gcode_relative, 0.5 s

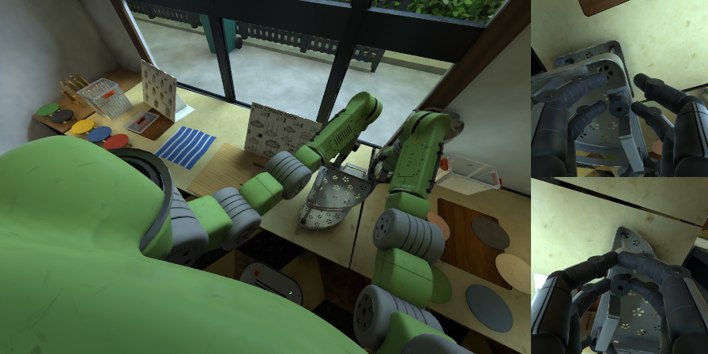R 619 -195 318, 0 0 -100, -96 -30 0, 0, tips 18 -7 143, 18 5 142, -18 18 146, -18 -17 146. L 620 -27 320, 0 0 -100, 95 -32 0, 28, tips 18 22 147, 18 -22 147, -18 -23 146, -18 22 146. Base. Camera 98 30 905, 47 24 -85, 45 -89 0

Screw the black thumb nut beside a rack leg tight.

T1 G91 G1 X-16.5 Y4.5 Z0.5 A0.2 B0.0 C-56.8 S2.6
T1 M100 (thumb) 0.0 -5.2 2.0
T1 M100 (index) 0.0 7.4 3.2
T1 M100 (middle) 0.0 8.2 3.3
T1 M100 (ring) 0.0 -7.7 3.4
T2 G91 G1 X-16.2 Y-3.2 Z-0.2 A0.0 B0.2 C56.7 S18.4
T2 M100 (thumb) 0.0 -5.1 0.0
T2 M100 (index) 0.0 5.2 0.0
T2 M100 (middle) 0.0 5.2 0.0
T2 M100 (ring) 0.0 -3.9 0.1
